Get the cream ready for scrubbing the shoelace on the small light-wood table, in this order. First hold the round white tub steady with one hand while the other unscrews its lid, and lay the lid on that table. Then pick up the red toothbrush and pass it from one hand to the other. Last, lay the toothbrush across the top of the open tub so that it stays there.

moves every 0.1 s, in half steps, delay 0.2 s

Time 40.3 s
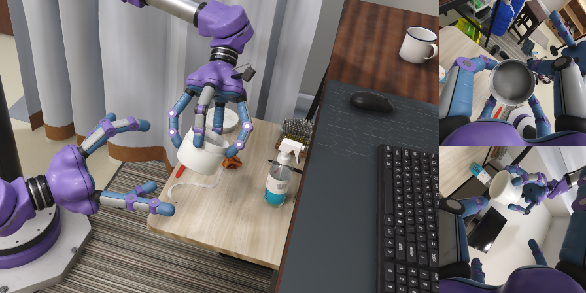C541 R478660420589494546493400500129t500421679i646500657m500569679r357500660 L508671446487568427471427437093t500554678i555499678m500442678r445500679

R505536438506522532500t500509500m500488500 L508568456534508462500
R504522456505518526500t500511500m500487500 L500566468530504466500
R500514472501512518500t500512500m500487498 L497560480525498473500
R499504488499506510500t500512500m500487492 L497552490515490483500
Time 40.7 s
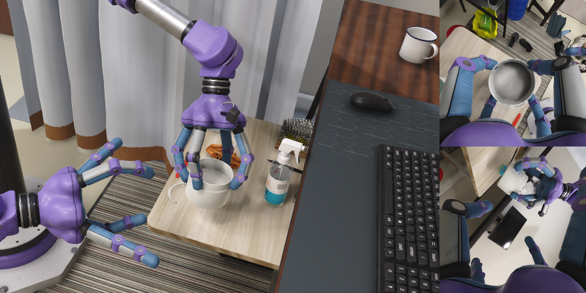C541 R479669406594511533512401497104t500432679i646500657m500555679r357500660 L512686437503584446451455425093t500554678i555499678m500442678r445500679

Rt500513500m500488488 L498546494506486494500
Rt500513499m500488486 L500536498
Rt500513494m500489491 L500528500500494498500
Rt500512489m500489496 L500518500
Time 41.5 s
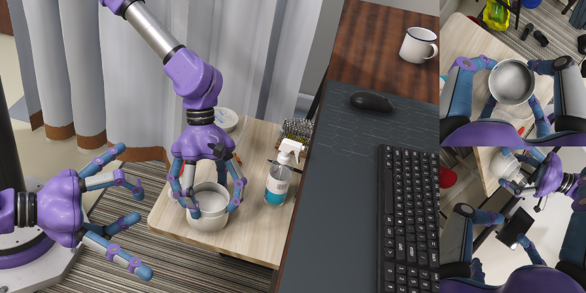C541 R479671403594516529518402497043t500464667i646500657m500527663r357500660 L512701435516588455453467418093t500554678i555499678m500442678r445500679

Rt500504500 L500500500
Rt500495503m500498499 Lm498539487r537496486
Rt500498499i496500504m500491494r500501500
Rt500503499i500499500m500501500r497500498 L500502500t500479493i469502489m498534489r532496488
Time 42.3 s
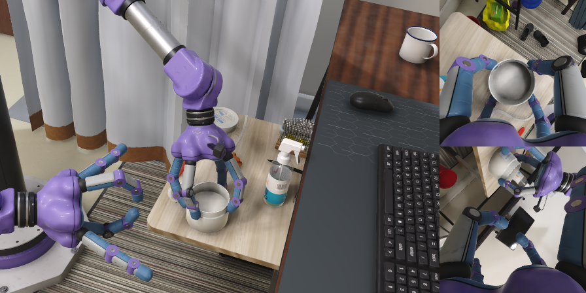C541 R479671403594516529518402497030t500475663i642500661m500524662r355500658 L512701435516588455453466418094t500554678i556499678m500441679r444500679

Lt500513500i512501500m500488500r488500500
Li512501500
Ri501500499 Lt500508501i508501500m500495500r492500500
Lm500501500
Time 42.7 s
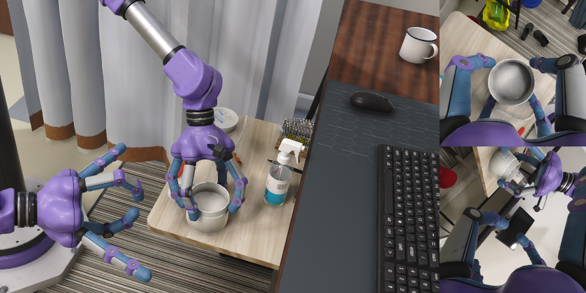C541 R479671403594516529518402497030t500475663i645500658m500525663r354500657 L512701435516588455453467418112t500564678i564499679m500433679r436500679

hold
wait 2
L500492500
L500484502500502500500
L498472506500506502500
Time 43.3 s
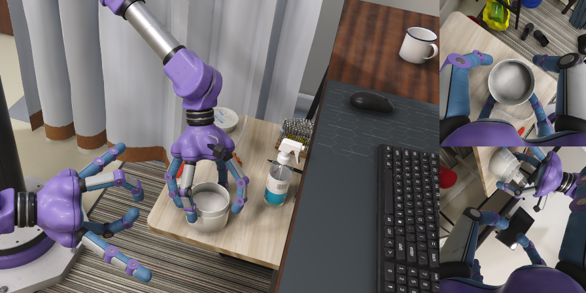C541 R479671403594516529518402497030t500475663i646500658m500525663r354500657 L512701435516588455453467418118t500569679i569500679m500431679r431500679

L498458508500510500500
L501436514500520500500
L501422524500528500500
L511420547496530498500
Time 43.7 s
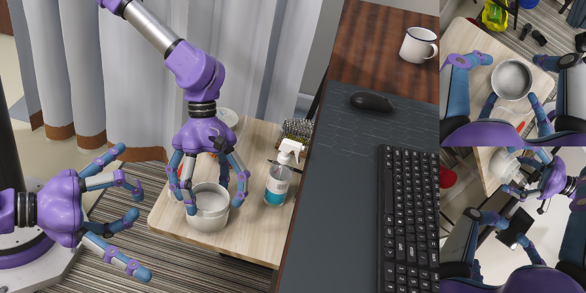C541 R479671403594516529518402497030t500475663i646500658m500525663r354500657 L511695436514588455450467420118t500569679i569500679m500431679r431500679

L510436572496528496500
L503464594502526494500
L495492598508522492500
L494512572507510488500
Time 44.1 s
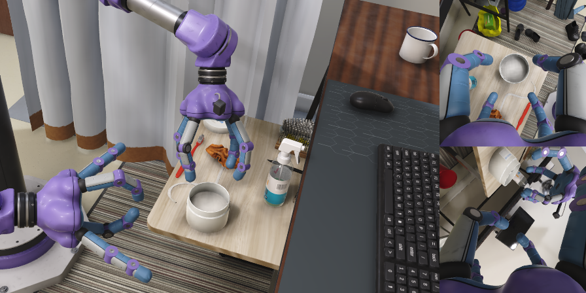C541 R479671403594516529518402497030t500475663i646500658m500525663r354500657 L512680445507587451435467432118t500569679i569500679m500431679r431500679

L496518538505500488500
L499512514502498492500
hold
R502500500
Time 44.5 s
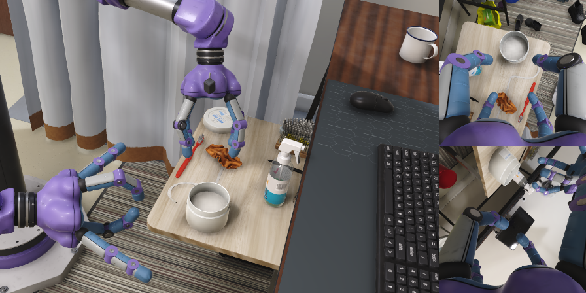C541 R479671403594516529518402497030t500475663i646500658m500525663r354500657 L511680460509588454427475437118t500569679i569500679m500431679r431500679

hold
hold
Lt500502500i504500501m500498500r496500501
Lt500512502i520500502m500488502r482500501
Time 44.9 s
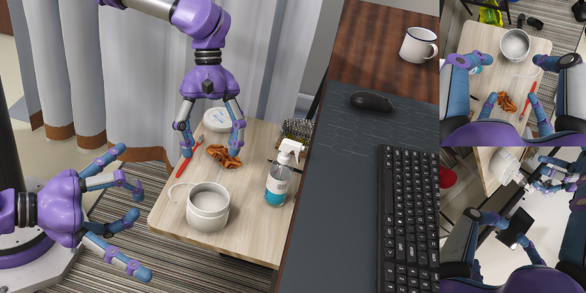C541 R479671403594516529518402497030t500475663i646500658m500525663r354500657 L512681461512588454427476436118t500569679i569500679m500431679r431500679

Lt500528502i550500495m500474502r451500495
Lt500534500i562500485m500466500r438500485
Lt500525498i548500482m500472498r451500482
Lt500513497i523500487r476500487
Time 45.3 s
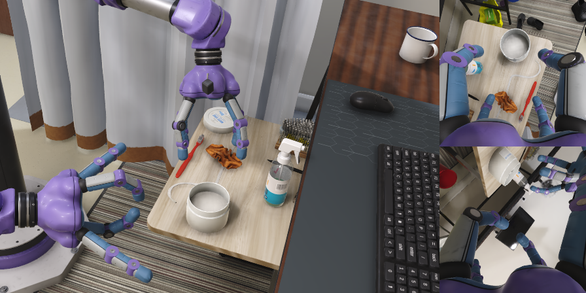C541 R479671403594516529518402497030t500475663i646500658m500525663r354500657 L512681461512588454427476436158t500590682i604500679m500413682r397500679

Lt500506498i514500489r487500490
Lr491500493
Lt500501500
L498504504t500484500m500511499
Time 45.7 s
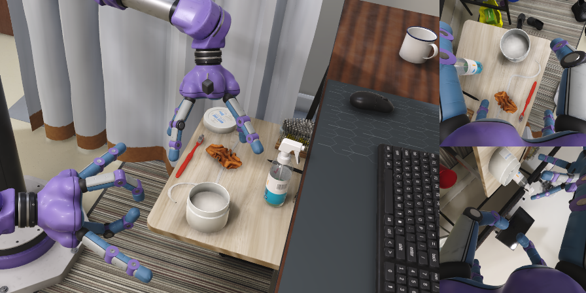C541 R479671403594516529518402497030t500475663i646500658m500525663r354500657 L512681461512588454427476436196t500610679i642500661m500391679r359500661

L499506512500502500500t500486500
L495510524500504498500t500489500m500510499
L492514538500508498500t500495500m500511500
L489518551500512498500t500495500m500512500
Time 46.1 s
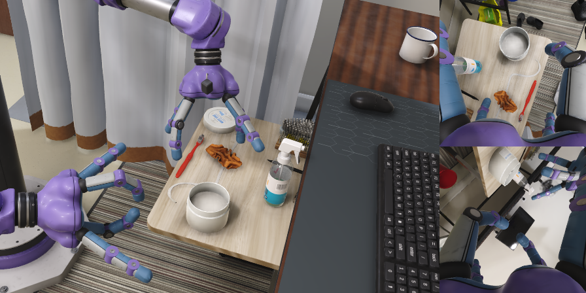C541 R479671403594516529518402497030t500475663i646500658m500525663r354500657 L511681462511588454426477437175t500596679i645500658m500402679r354500658

L491516555500514498500t500495500m500512500
L493518556502514498500t500494500m500511500
L495520556502514498500t500493500m500512500
L497524558502512496500t500492500m500512500
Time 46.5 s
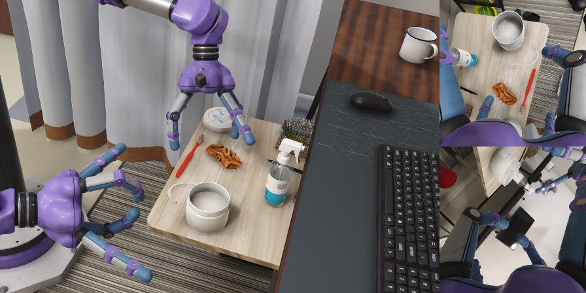C541 R479671403594516529518402497030t500475663i646500658m500525663r354500657 L509685473509588453421478443155t500590679i645500658m500415679r354500658

L499524556502510496500t500492500m500512500
L497526554502512494500t500492500m500512500
L497524552502512492500t500492500m500512500
L497522548502512492500t500492500m500512500
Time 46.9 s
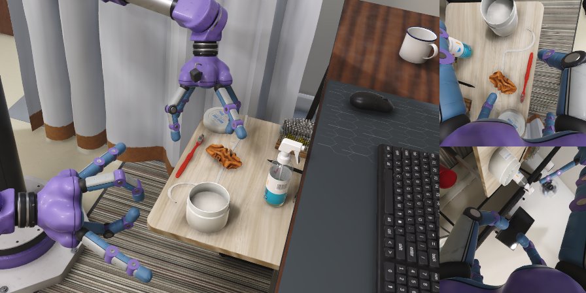C541 R479671403594516529518402497030t500475663i646500658m500525663r354500657 L508689484508588454415482450131t500580679i645500658m500430679r354500658

L496520542500514492500t500492500m500512500
L496520538502516492500t500489500m500512500
L496518532502516492500t500488500m500512499
L497516526502518492500t500488500m500512494
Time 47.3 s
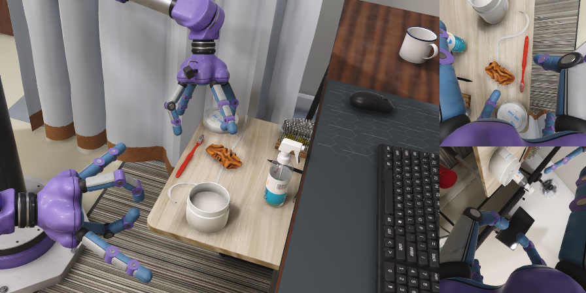C541 R479671403594516529518402497030t500475663i646500658m500525663r354500657 L508694494509588454410487459106t500570679i646500658m500444679r354500658

L499516522502520492500t500488500m500512490
L499516518502522492500t500488500m500513486
L499516514502522492500t500488497m500512490
L499516510502522494500t500487491m500511494
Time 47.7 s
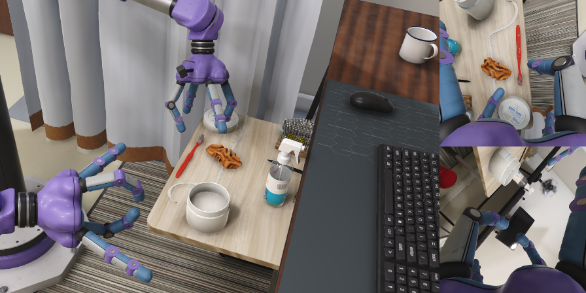C541 R479671403594516529518402497030t500475663i646500658m500525663r354500657 L507697499508588454404493472074t500554679i646500658m500460671r354500658

L500514504500524494500t500489489m500510498
L502510502500522494500t500488487m500506499
L502506500500514496500t500489492m500504500
L500504500500508498500t500492496
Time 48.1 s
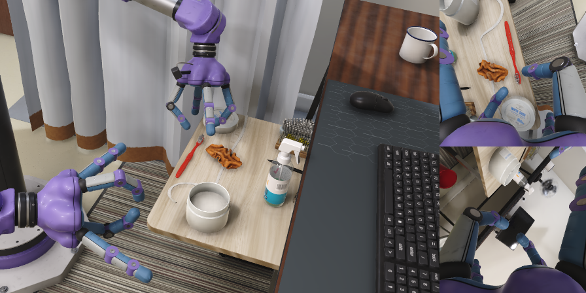C541 R479671403594516529518402497030t500475663i646500658m500525663r354500657 L507701501504588453401499488044t500537669i645500658m500474663r354500658

Lt500495499
Lt500496500
Lt500504501m500501499
Lt500500498i498500502m500507496r503500502
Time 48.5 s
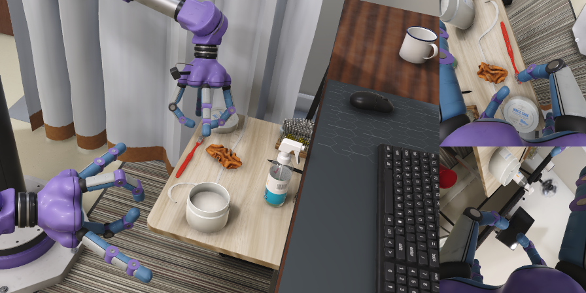C541 R479671403594516529518402497030t500475663i646500658m500525663r354500657 L507701501503588453400500494031t500527663i646500658m500476663r354500658

L500502500t500497500i501500500m499500500r499500500
L500506498m500498501r499500499
L500514498498498500500
L500528498496496500500
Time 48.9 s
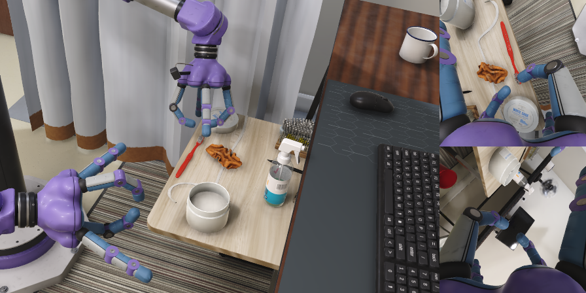C541 R479671403594516529518402497030t500475663i646500658m500525663r354500657 L507701501503588453400500494027t500526663i646500658m500479661r355500658

L500538498496496500500
L502536498496498500500
L502530498
L500520500
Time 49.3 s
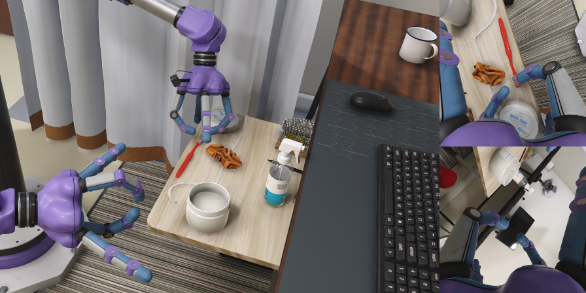C541 R479671403594516529518402497030t500475663i646500658m500525663r354500657 L507707501504587451400499491028t500524663i645500659m500476663r354500658

L500510498
L500504500
L500502500
hold
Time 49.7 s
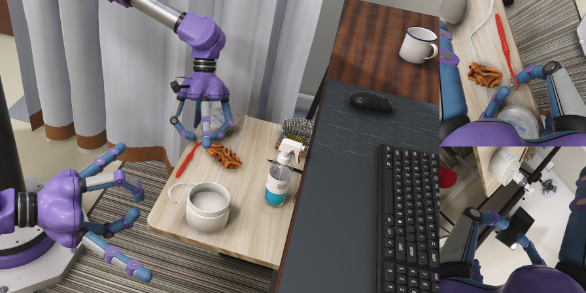C541 R479671403594516529518402497030t500475663i646500658m500525663r354500657 L507711500504587450400499491028t500524663i645500659m500476663r354500658

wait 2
L500504500
L500508500
L500510500
L500510500
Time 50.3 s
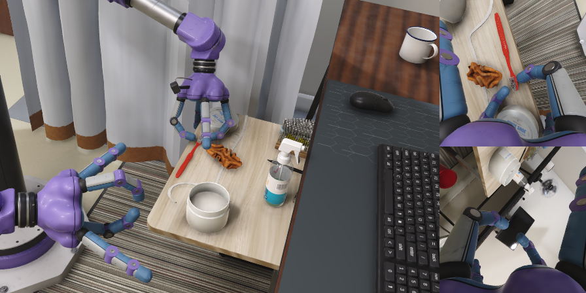C541 R479671403594516529518402497030t500475663i646500658m500525663r354500657 L507712500504587450400499491028t500524663i645500659m500476663r354500658

L500500500
hold
hold
hold
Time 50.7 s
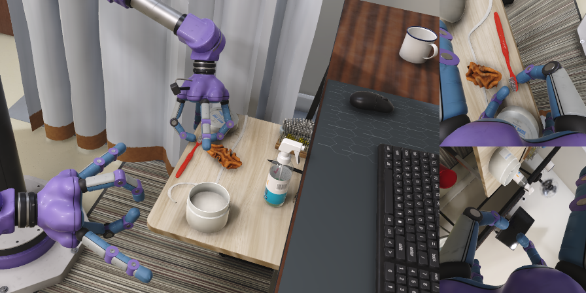C541 R479671403594516529518402497030t500475663i646500658m500525663r354500657 L507712500504587450400499491028t500524663i645500659m500476662r354500658

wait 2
Lt500498500m500502500
Lt500495500m500505500
hold
Lt500495500m500505500
Lt500495500m500505500
Lt500495500m500505500
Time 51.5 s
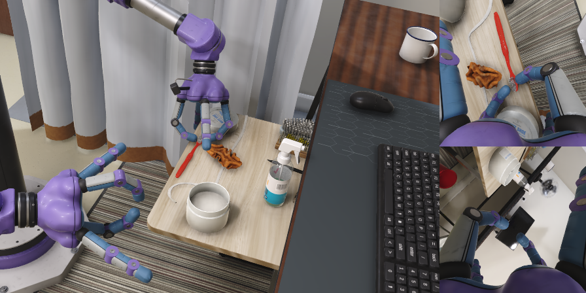C541 R479671403594516529518402497030t500475663i646500658m500525663r354500657 L507712500504587450400499491020t500519663i645500659m500480663r354500658

Lt500495500m500505500
Lt500495500m500505500
Lt500499499i501500499m500503498
Lt500497496i498500502m500507494r505500504
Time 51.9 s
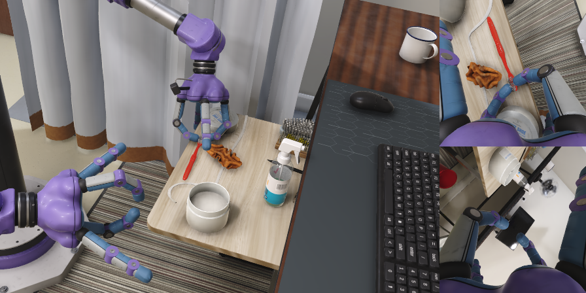C541 R479671403594516529518402497030t500475663i646500658m500525663r354500657 L507712500504587450400499491009t500514663i645500659m500485663r354500658

Lt500495494i493500505m500510491r508500506
L500500500t500496496i490500508m500506495r508500506
Lt500497498i491500507m500503497r508500506
Li496500503r508500505
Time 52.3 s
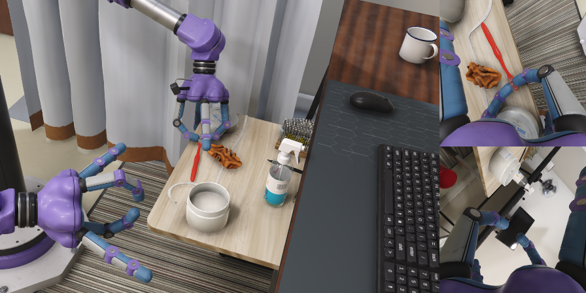C541 R479671403594516529518402497030t500475663i646500658m500525663r354500657 L507712500504587450400499491007t500513662i642500662m500487662r359500661

Lm500503498r508500505
Lm500504498r507500505
hold
Li500500499r506500504
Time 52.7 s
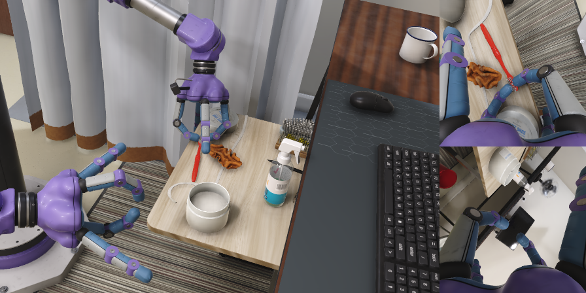C541 R479671403594516529518402497030t500475663i646500658m500525663r354500657 L507712500504587450400499491007t500513662i631500670m500486662r367500667

Lr508500504
L498496500r508500504
L498490502
L496480502
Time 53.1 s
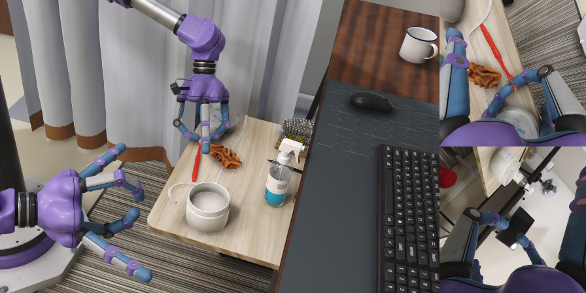C541 R479671403594516529518402497030t500475663i646500658m500525663r354500657 L507712500504587450400499491007t500513662i627500672m500486662r376500673

L496470502
R500504502498498502500 L494454500
R504506506498494504500 L492440498498498502500
R515508509498492506500 L486422493493494510500t500496498i506500496m501505497r501500501
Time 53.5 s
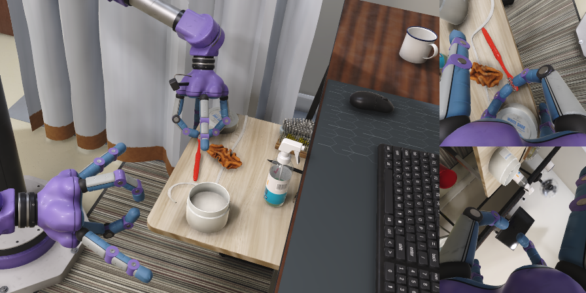C541 R479671403594516529518402497030t500475663i646500658m500525663r354500657 L506708501504587450400500491007t500513662i625500674m500486662r381500675

R523510515500492508500 L487414475489492515500t500496497i505500497m501506496r502500501
R527512521502496506500 L495426442493494512500t500495497m501508495r503500501
R523516525502498506500 L505444410498500506500t500494496m500509494r503500501
R520520529502498504500 L514460393500508504500i501500499r502500501
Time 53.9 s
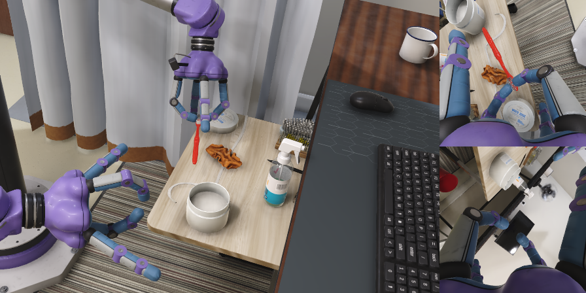C541 R481672405592520534522402499030t500475663i646500658m500525663r354500657 L504693499502585447401494487007t500513662i626500673m500486662r381500675

R518518533502498504500 L520470391498512504500t500497497m500506496
R522514531504500504500 L526478392494512506500
R528508529506500506500 L522484393496510504500t500496497i497500501
R529506524506500508500 L510488395504512498500t500495496i496500502m501508494
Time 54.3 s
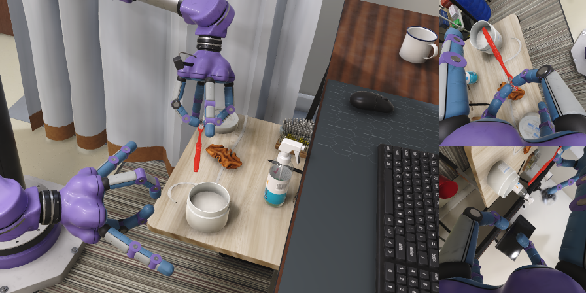C541 R485676410591522535524403497030t500475663i646500658m500525663r354500657 L506685481498584446401491490007t500513662i629500671m500486663r384500677

R527506519505500510500 L497490404510516493500t500494496i495500503m501509494
R521504511502502508500 L490490430510516491500t500493495i494500503m501510493
R512502505500500506500 L490494460508512494500m500511492
R504502504 L493498484m500510492
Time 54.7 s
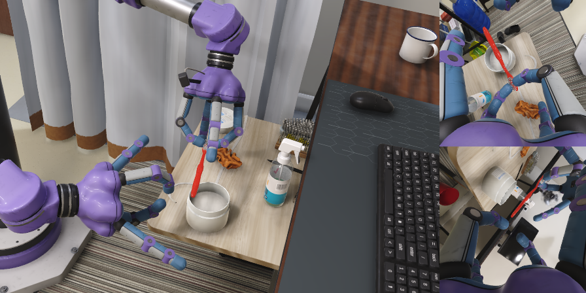C541 R491678417590525536529405493030t500475663i646500658m500525663r354500657 L508682457491585448401490501007t500513662i625500673m501486662r385500677

L498498494t500496497i496500502m500507495
Lt500497498m500504497
Li498500501r499500500
Lr498500499
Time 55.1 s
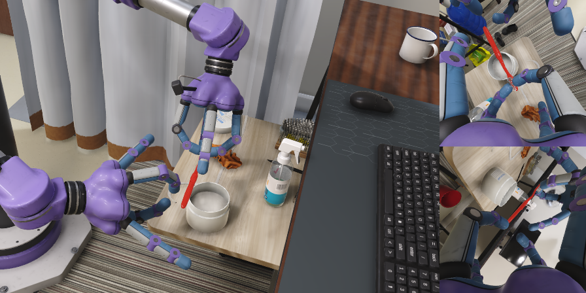C541 R493678417589527536532405493030t500475663i646500658m500525663r354500657 L507681452491587451400493506007t500513662i619500676m500486662r385500677

R502502502502500500500 Li501500499r498500499
R506506504504498498500
R516512505506496498500
R524518507508494496500
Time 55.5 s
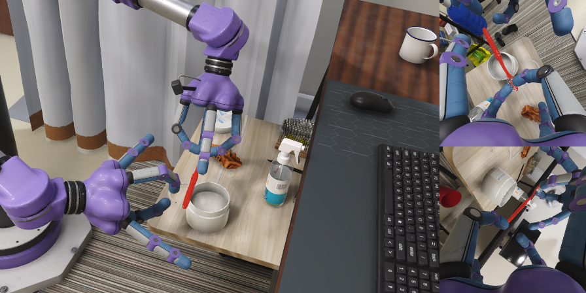C541 R493679417589527536532405492030t500475663i646500658m500525663r354500657 L507681452491587451400493506007t500513662i617500677m500486662r383500676

R529520508510494495500
R531518510508496498500
R527510511
R519506509
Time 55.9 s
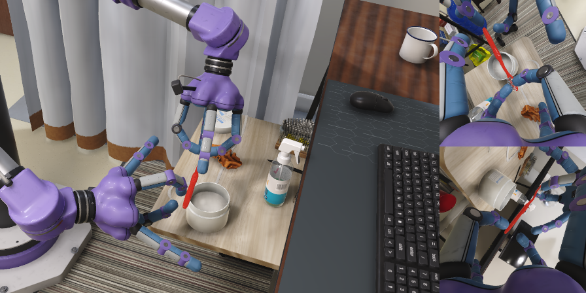C541 R497682419589522541529405488030t500475663i646500658m500525663r354500657 L507681452491587451400493506007t500513662i618500676m500486662r382500676

R508504506
R504502502
hold
hold
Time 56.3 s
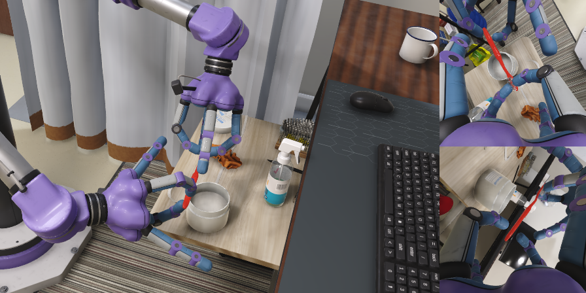C541 R501683421588521542529405487030t500475663i646500658m500525663r354500657 L507681452491587451400493506007t500513662i618500676m500486662r382500676

Rt500505500m500495500 L500500500500504500500
L500500500498508500500
Rt500505500m500495500
Rt500505500m500495500
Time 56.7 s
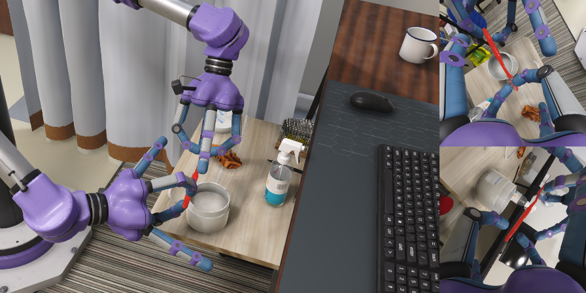C541 R502683421588521542529405487028t500476663i646500658m500524663r354500657 L507681452490587451400493507007t500513662i618500676m500486662r382500676

Rt500505500m500495500
Rt500505500m500495500
Rt500505500m500495500
Rt500505500m500495500
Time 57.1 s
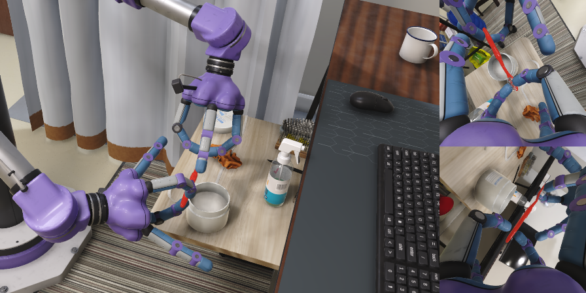C541 R502683421588521542529405487015t500483663i646500658m500517663r354500657 L507681452489586451401493509007t500513662i618500676m500486662r382500676

Rt500505500m500494500
Rt500501499m500497498r501500501
Rt500503496i497500503m500493494r505500504
Rt500506493i493500506m500489490r507500506 Lt500499499m501502499
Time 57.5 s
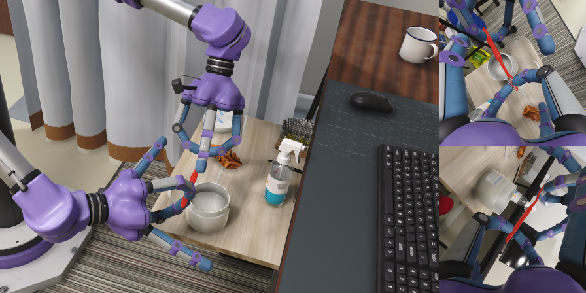C541 R502683421588521542529405487005t500488664i646500658m500513664r354500657 L507681452489586451401493509007t500513662i618500676m500486662r382500676

Rt500508494i493500506m500489491r508500506 Lt500500499m499500500
Ri492500506m500489492r508500506 Lt500502500m500498500
Ri492500506r508500506 Lt500504500m500495500
Ri492500506r508500505 Lt500508500i508500496m500492500r492500496
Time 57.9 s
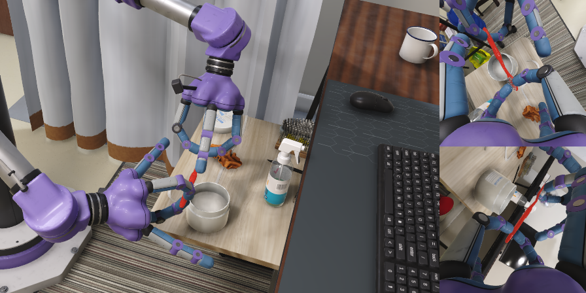C541 R502683421588521542529405487003t500489662i640500662m500512662r360500663 L507681452489586451401493509008t500513662i618500676m500486663r382500676

Ri492500505r508500505 Li516500491m500494500r482500490
Ri492500505m501488491r508500505 Li519500488r480500488
Rt500504497i493500504m501490492r508500505 Li516500489r483500488
Rt500502499i493500504m501493495r509500505 Li512500491r489500491
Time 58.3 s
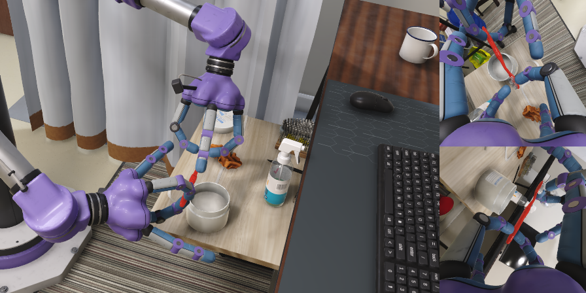C541 R502683421588521542529405487002t500490661i631500669m499512663r370500669 L507681452489586451401493509022t500520662i626500672m500479663r374500672

Rt500501500m501494496r508500504 Li508500494r493500494
Li505500496
Ri498500501r502500501 Lr497500498
hold
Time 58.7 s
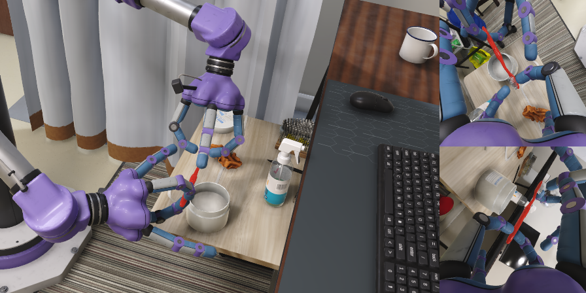C541 R502683421588521542529405487003t500489662i622500674m500512663r380500675 L507681452489586451401493509024t500522662i644500660m500478663r357500660

hold
L500494504
L500488508
L503474516
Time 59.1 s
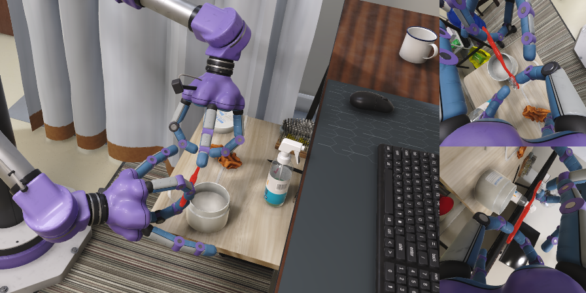C541 R502683421588521542529405487003t500489662i621500675m500512663r382500676 L507681452489586451401493509024t500522662i646500658m500478663r353500657

L507460524
R502502500500502502500 L514442539496500502500
R506508500500506504500 L521432559492500502500
R510514499500512508500 L527440587492500500500
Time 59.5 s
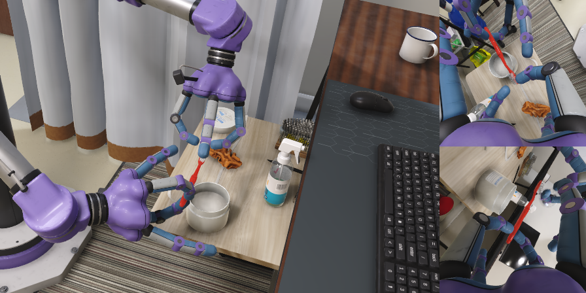C541 R502683421588521542529405487003t500489662i621500675m500512663r382500676 L508676455489586451401493509024t500522662i646500658m500478663r354500657

R514520499501516512500 L530456607494500498500
R514526499501518514500i499500500m500493495 L522474617
R516528497499518514500m500494495 L514484611502500500500
R512530499499516512500t500503498i498500500m500493494 L509490584508502502500
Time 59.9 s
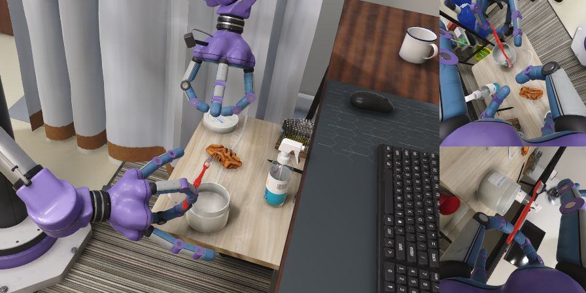C541 R503686421590526536533407484003t500489662i621500675m500512663r382500676 L513663471490584447401494509024t500522662i646500658m500478663r354500657

R510526497500512508500t500502499i497500501m500494495r501500500 L507492552510502503500
R506526498500508504500i498500501 L505494524
R504520498500504502500i500500501r499500500
R502516500500502502500i501500500 L502500502502502502500
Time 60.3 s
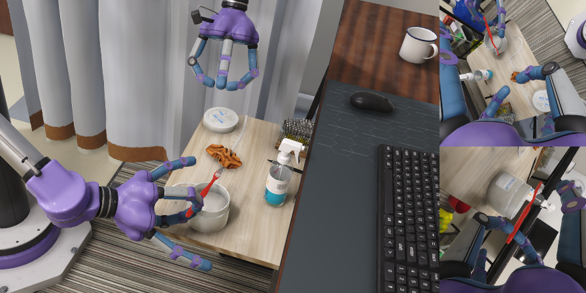C541 R506692420591533526539410481003t500489662i618500676m500512663r383500676 L515661489490586450401494509024t500522662i646500658m500478663r354500657

R502508498
hold
R500502500
hold
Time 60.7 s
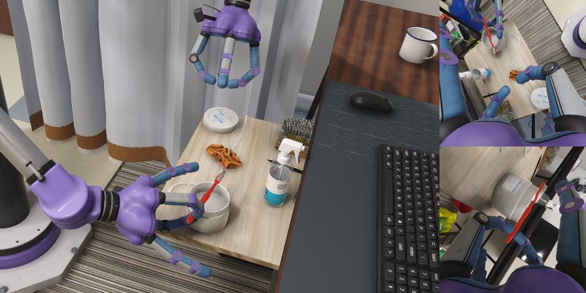C541 R507695420591534524539410480003t500489662i618500676m500512662r381500676 L515660490489587451401492509024t500522662i646500658m500478663r354500657

hold
hold
R500500500t500501499m500498498
Rt500500499m500500501
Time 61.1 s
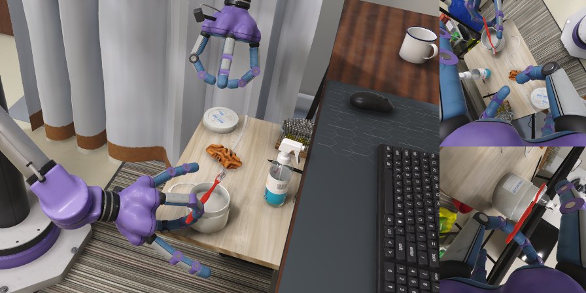C541 R507696420591534524539410480003t500489662i618500676m500511662r381500676 L515660490489587452401492510024t500522662i646500658m500478663r354500657

Rt500498500m500502500
Rt500496500m500504500
Rt500489500i508500496m500511499r492500496
Rt500488500i517500490m500512500r483500490
